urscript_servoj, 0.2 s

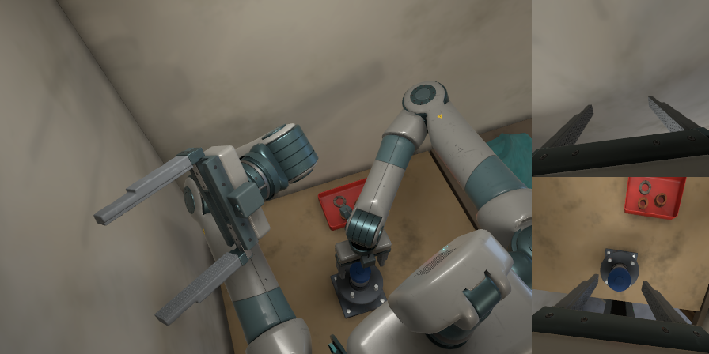R joints 85 17 -107 140 -108 82 -42, 327 -42 209, 1 0 -100, -21 -98 0, 100. L joints 91 0 -26 125 -111 -83 -166, 238 323 946, -36 88 30, -60 3 -80, 128. Torso joints 857. Camera -9 213 1379, 53 -12 -84, -45 -88 -16
servoj([1.4824, 0.2892, -1.8701, 2.4413, -1.8841, 1.4345, -0.7373]) # right
rq_move(55) # right
servoj([1.5865, -0.0057, -0.4498, 2.1870, -1.9405, -1.4451, -2.8964]) # left
rq_move(0) # left
set_torso([0.857])

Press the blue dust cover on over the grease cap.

servoj([1.5524, 0.4028, -1.8308, 2.4788, -1.8004, 1.4240, -0.8283]) # right
servoj([1.5864, -0.0069, -0.4516, 2.1854, -1.9425, -1.4460, -2.8958]) # left
